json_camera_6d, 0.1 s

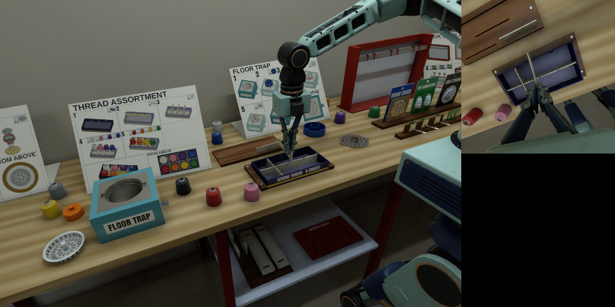R 186 -20 848, 7 85 52, 97 -17 14, 1. Base. Camera 1339, -8 -85 -52
{"arm": {"position": [0.186, -0.020, 0.848], "rotation": [-0.212, -0.497, 0.841, 0.974, -0.173, 0.143], "gripper": 0.001}, "base": [0.000, 0.000, 0.000]}

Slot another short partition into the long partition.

{"arm": {"position": [0.200, -0.008, 0.840], "rotation": [-0.331, -0.469, 0.819, 0.941, -0.231, 0.248], "gripper": 0.000}, "base": [0.000, 0.000, 0.000]}
